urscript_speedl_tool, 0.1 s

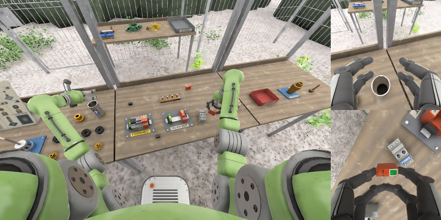R 325 601 436, 1 100 1, -76 0 65, 37, tips 18 -24 145, 18 29 146, -18 4 139, -18 -5 139. L -466 498 481, 6 57 82, 100 1 -8, 54, tips 18 35 147, 18 -35 146, -18 -35 146, -18 35 147. Base. Head 0 54. Camera 712, 0 81 58, 100 0 0

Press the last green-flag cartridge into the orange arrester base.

speedl(in_tool([0.187, 0.173, 0.004, -0.01, 0.00, 0.89]), a=5) # right
rq_move(209) # right
set_thumb([0.000, 0.000, 0.000]) # right
set_index([0.000, 0.000, 0.000]) # right
set_middle([0.000, 0.000, 0.000]) # right
set_ring([0.000, 0.000, 0.000]) # right
speedl(in_tool([-0.001, -0.003, 0.001, 0.00, 0.00, 0.00]), a=5) # left
rq_move(146) # left
set_thumb([0.000, 0.000, 0.000]) # left
set_index([0.000, 0.000, 0.000]) # left
set_middle([0.000, 0.000, 0.000]) # left
set_ring([0.000, 0.000, 0.000]) # left
set_base([0.000, 0.000, 0.00])
set_head([0.00, 0.00])
